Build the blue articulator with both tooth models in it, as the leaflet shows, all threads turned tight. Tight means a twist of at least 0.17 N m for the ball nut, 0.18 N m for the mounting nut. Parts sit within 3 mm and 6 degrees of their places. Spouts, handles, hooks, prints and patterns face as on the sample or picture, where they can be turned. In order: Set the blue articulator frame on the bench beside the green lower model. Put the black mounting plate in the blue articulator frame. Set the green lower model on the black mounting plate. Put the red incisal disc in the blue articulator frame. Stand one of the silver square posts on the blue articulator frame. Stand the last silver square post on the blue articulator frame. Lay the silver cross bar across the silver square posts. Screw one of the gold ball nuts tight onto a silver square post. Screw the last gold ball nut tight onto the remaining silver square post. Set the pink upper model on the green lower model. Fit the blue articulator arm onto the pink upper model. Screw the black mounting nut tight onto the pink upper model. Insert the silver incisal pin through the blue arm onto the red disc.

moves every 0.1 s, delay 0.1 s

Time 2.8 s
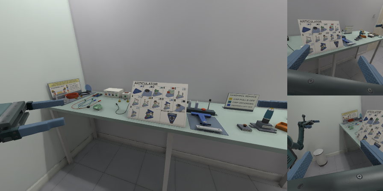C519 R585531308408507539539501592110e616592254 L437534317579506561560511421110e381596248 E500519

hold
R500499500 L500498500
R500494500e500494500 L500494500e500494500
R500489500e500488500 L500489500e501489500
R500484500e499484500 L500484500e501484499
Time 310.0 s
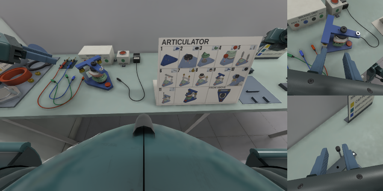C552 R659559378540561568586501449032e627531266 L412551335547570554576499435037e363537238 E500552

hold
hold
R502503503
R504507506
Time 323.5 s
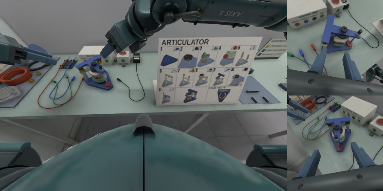C552 R472540331432561540551500586070e584513304 L412551334546570554577499436037e363537238 E500552

hold
hold
hold
hold
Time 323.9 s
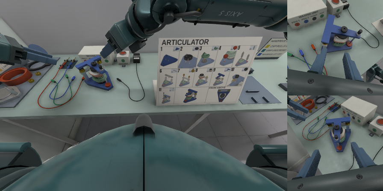C552 R472540331432561540551500586070e584513305 L412551334546570554577499436037e363537238 E500552

done
